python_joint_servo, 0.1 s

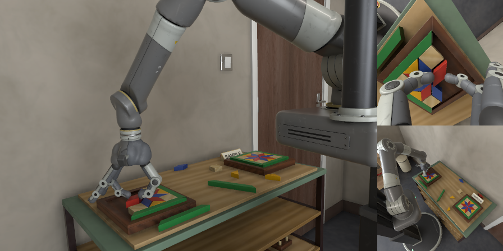R joints -81 55 -34 96 30 48 -46, 384 486 865, 2 2 -100, 51 86 2, 21, tips 0 -24 158, 30 114 166, 0 20 160, -30 111 168. Torso joints 829. Base. Camera -400 635 1182, 91 -39 -14, -40 -92 -5
arm.servo_j([-1.415, 0.956, -0.586, 1.672, 0.519, 0.840, -0.798])
arm.gripper.move(0.021)
arm.move_thumb(0.000, -0.024, 0.158)
arm.move_index(0.030, 0.114, 0.166)
arm.move_middle(0.000, 0.020, 0.160)
arm.move_ring(-0.030, 0.111, 0.168)
torso.move(0.829)
base.move(0.000, 0.000, 0.000)

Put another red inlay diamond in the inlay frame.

arm.servo_j([-1.411, 0.965, -0.578, 1.670, 0.527, 0.828, -0.797])
arm.gripper.move(0.006)
arm.move_thumb(0.000, -0.022, 0.157)
arm.move_index(0.030, 0.117, 0.165)
arm.move_middle(0.000, 0.018, 0.159)
arm.move_ring(-0.030, 0.110, 0.168)
